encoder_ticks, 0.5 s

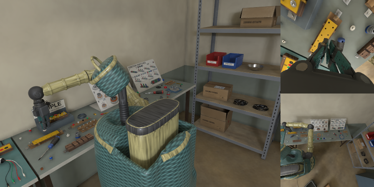R joints 116 13 81 96 114 85 -26, 658 160 111, 1 1 -100, -96 -26 -1, 6. Torso joints 401. Base. Camera -514 489 735, 63 -67 -39, -75 -66 -6
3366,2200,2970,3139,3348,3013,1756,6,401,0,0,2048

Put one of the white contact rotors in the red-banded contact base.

3386,2357,2966,3300,3349,3020,1759,4,401,0,0,2048
